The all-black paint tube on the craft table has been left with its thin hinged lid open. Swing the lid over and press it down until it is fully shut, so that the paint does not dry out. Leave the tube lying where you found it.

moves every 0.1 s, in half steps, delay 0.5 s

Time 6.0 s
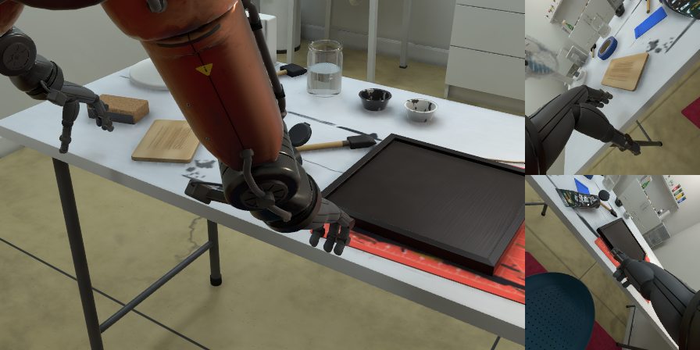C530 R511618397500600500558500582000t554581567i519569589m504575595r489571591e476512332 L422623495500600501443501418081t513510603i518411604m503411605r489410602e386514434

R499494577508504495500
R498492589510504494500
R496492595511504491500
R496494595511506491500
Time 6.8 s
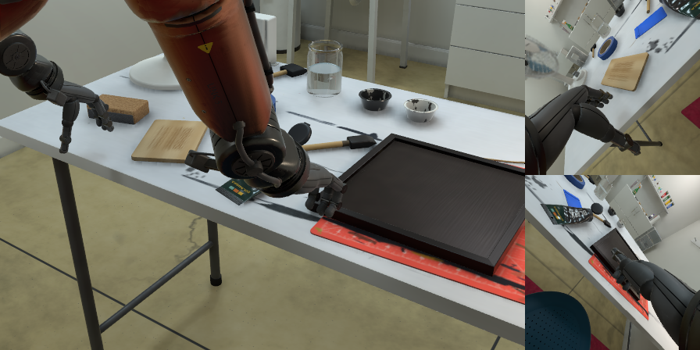C530 R511616417506600507560491579000t554580567i519567588m504571594r489566589e477513343 L422623495500600501443501418081t513510603i518411604m503411605r489410602e386514434

R497500596512504492500
R496502595511504491500
R498504594511506491500
R496506595511506491500
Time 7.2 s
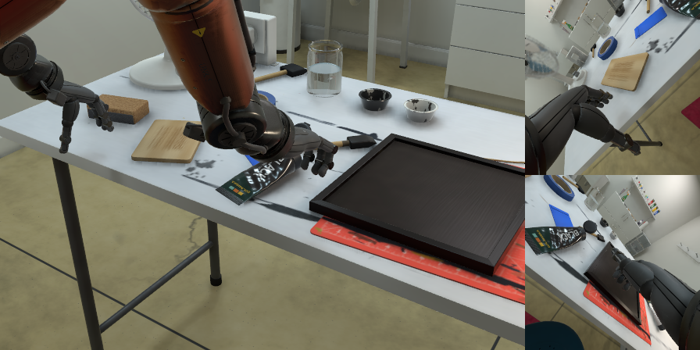C530 R510614438513598514563480575000t554580567i519567588m504571594r489566589e475516358 L422623495500600501443501418081t513510603i518411604m503411605r489410602e386514434

R498510594511506491500
R497512588511506491500e459564581
R496514571509504492500
R498512549508502495500
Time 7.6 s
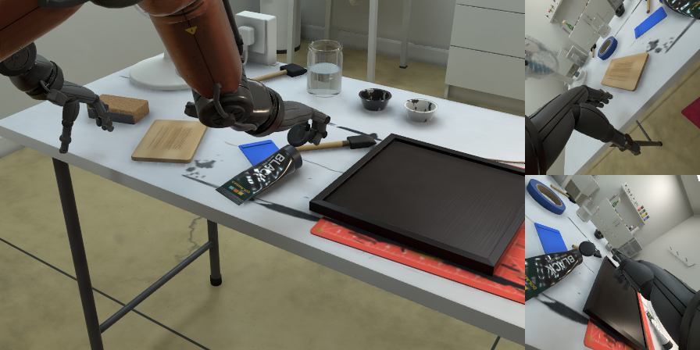C530 R510614460520596521564471571000t554580567i519567588m504571594r489566589e472522373 L422623495500600501443501418081t513510603i518411604m503411605r489410602e386514434

R500506522505502497500
hold
R501502494
hold
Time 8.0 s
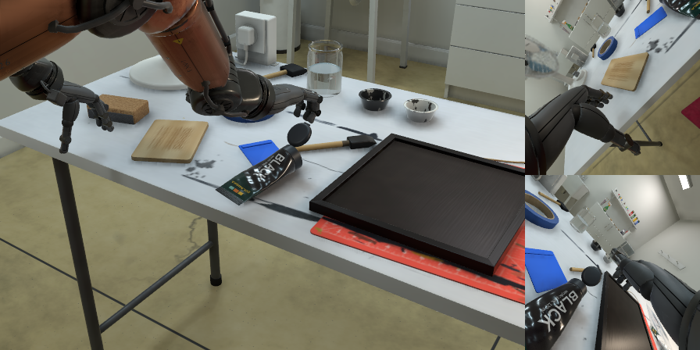C530 R510615481527593527565462566000t554580567i519567588m504571594r489566589e466533388 L422623495500600501443501418081t513510603i518411604m503411605r489410602e386514434

hold
hold
hold
R501504490
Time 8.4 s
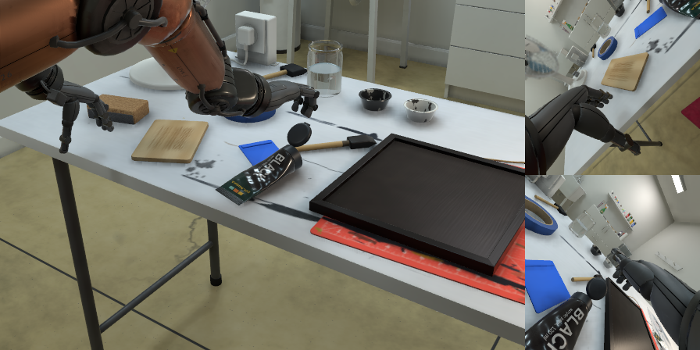C530 R509616486529591529565459564000t554580567i519567588m504571594r489566589e464539393 L422623495500600501443501418081t513510603i518411604m503411605r489410602e386514434

R502504489
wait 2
R498502494
hold
R498510494
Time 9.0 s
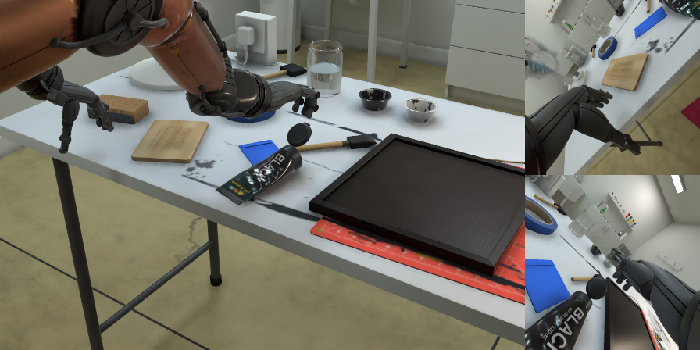C530 R510616486529591529565459564000t554580567i519567588m504571594r489566589e464539393 L422623495500600501443501418081t513510603i518411604m503411605r489410602e386514434

R498526494
R498538494
R498542494
R505538497
R513530501499500498500
R518524505
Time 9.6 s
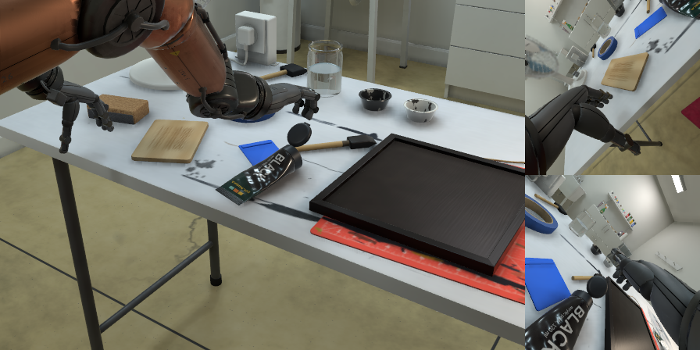C530 R510618486529591529565459564000t554580567i519567588m504571594r489566589e464539393 L422623495500600501443501418081t513510603i518411604m503411605r489410602e386514434

R514526508500500500500
R511530502
R505532497
R499534491
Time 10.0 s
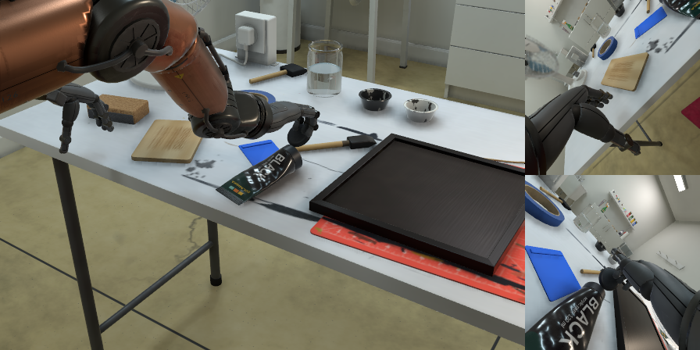C530 R510626486529591529565459564000t554580567i519567588m504571594r489566589e464546394 L422623495500600501443501418081t513510603i518411604m503411605r489410602e386514434

R494534487
R493528485
R490524485
R489516486
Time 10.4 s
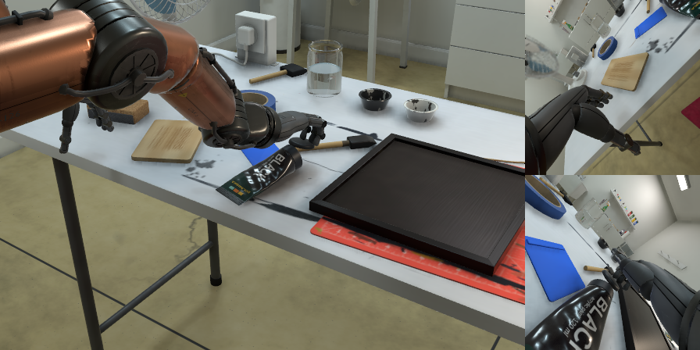C530 R513631489529591528565460565000t554580567i519567588m504571594r489566589e463554397 L422623495500600501443501418081t513510603i518411604m503411605r489410602e386514434

R492508488
R495504489
R496502490
hold
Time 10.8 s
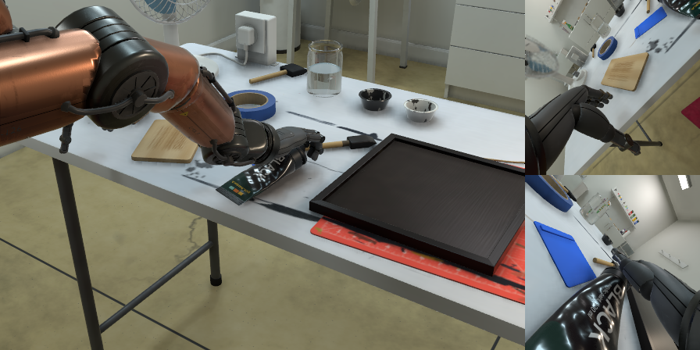C530 R512638488529591528565459565000t554580567i519567588m504571594r489566589e462559397 L422623495500600501443501418081t513510603i518411604m503411605r489410602e386514434

Ri500499499
hold
hold
hold
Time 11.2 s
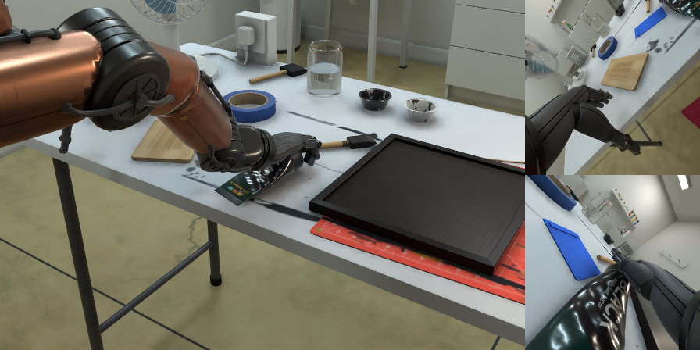C530 R511639487529591528565459565000t554580567i519568588m504571594r489566589e463559397 L422623495500600501443501418081t513510603i518411604m503411605r489410602e386514434

R498500494
hold
hold
hold
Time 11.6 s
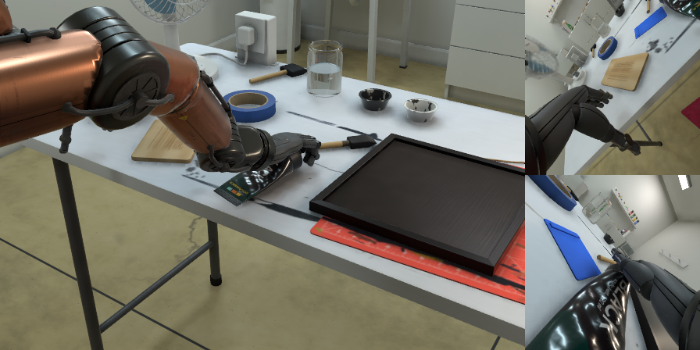C530 R511639487529591528565459565000t554580567i519567588m504571594r489566589e463559397 L422623495500600501443501418081t513510603i518411604m503411605r489410602e386514434

R506494498
R511482502i500500501
R507462500
R501440494
R494424487
R484416479
R475414471e492414488
R466420462e489416483
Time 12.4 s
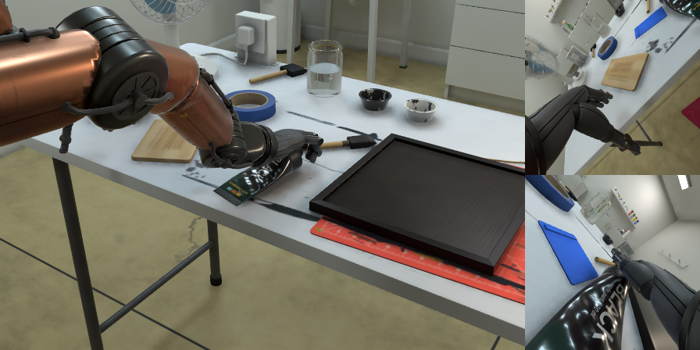C530 R512637488529591528565459565000t554580567i519567588m504571594r489566589e462559397 L422623495500600501443501418081t513510603i518411604m503411605r489410602e386514434

R464434459
R465450463
R478472476
hold
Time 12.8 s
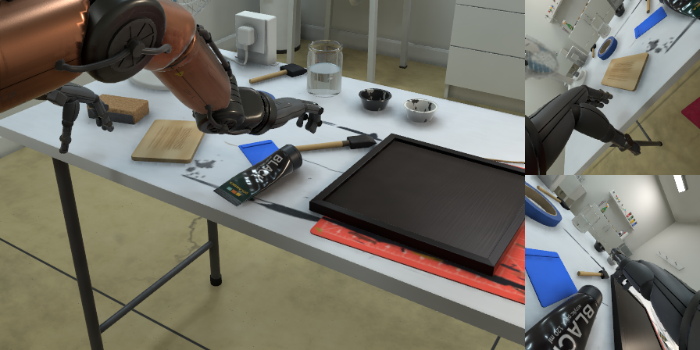C530 R511621487529591529564459564000t554580567i519567589m504571594r489566589e463544395 L422623495500600501443501418081t513510603i518411604m503411605r489410602e386514434

hold
hold
hold
R501502494
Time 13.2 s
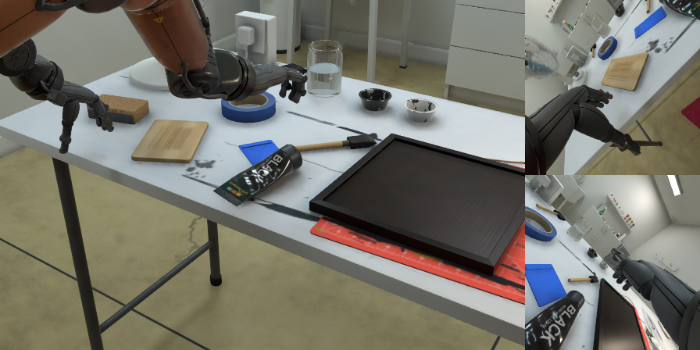C530 R503606480529591529565459564000t554580567i519567589m504571594r489566589e463526388 L422623495500600501443501418081t513510603i518411604m503411605r489410602e386514434

hold
R503504493
hold
hold
hold
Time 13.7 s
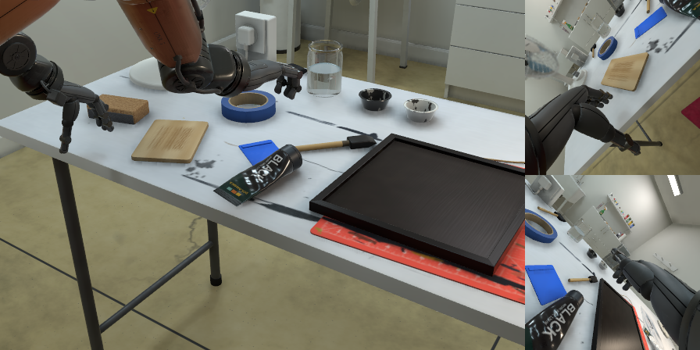C530 R502605479529591528565459565000t554580567i519567589m504571594r489566589e463524387 L422623495500600501443501418081t513510603i518411604m503411605r489410602e386514434

hold
hold
hold
hold
hold
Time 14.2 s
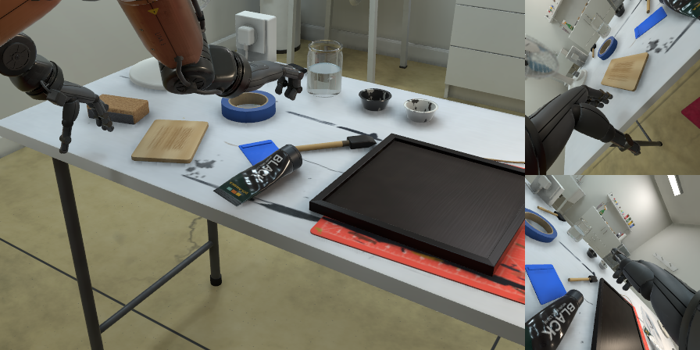C530 R503605479529591528565459565000t554580567i519567589m504571594r489566589e463524387 L422623495500600501443501418081t513510603i518411604m503411605r489410602e386514434

hold
hold
hold
hold
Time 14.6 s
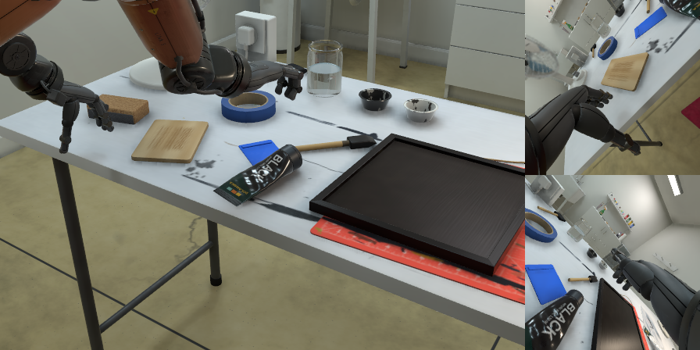C530 R502605479529591528565459565000t554580567i519567589m504571594r489566589e463524387 L422623495500600501443501418081t513510603i518411604m503411605r489410602e386514434

hold
hold
hold
hold
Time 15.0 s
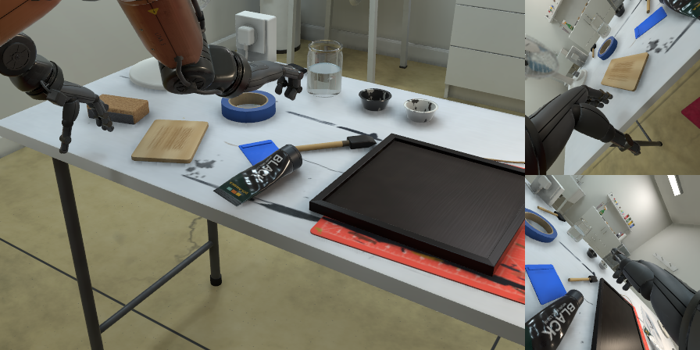C530 R502605479529591528565459565000t554580567i519567589m504571594r489566589e463524387 L422623495500600501443501418081t513510603i518411604m503411605r489410602e386514434

done
